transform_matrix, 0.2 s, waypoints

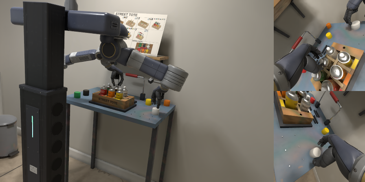R 453 -320 69, 0 0 -100, 76 65 0, 60, tips 15 9 124, 24 84 125, 6 84 126, -10 40 66, -22 39 60. L 469 -20 141, 4 -3 -100, -87 50 -5, 25, tips 16 -27 124, 24 -67 126, 6 -67 125, -10 -40 66, -21 -39 59. Base. Camera -727 -706 460, 88 39 -25, 43 -90 11
right matrix: -0.650 0.760 -0.003 0.453 0.760 0.650 0.004 -0.320 0.005 0.000 -1.000 0.069; gripper: 0.060; thumb: 0.015 0.009 0.124; index: 0.024 0.084 0.125; middle: 0.006 0.084 0.126; ring: -0.010 0.040 0.066; little: -0.022 0.039 0.060
left matrix: -0.499 -0.865 0.043 0.469 -0.866 0.499 -0.031 -0.020 0.006 -0.053 -0.999 0.141; gripper: 0.025; thumb: 0.016 -0.027 0.124; index: 0.024 -0.067 0.126; middle: 0.006 -0.067 0.125; ring: -0.010 -0.040 0.066; little: -0.021 -0.039 0.059
base: 0.000 0.000 0.000

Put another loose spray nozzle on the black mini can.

right index: 0.024 0.085 0.126; middle: 0.006 0.085 0.126
left matrix: -0.445 -0.894 0.045 0.469 -0.895 0.445 -0.024 -0.019 0.001 -0.051 -0.999 0.141; middle: 0.007 -0.067 0.125; ring: -0.010 -0.040 0.065
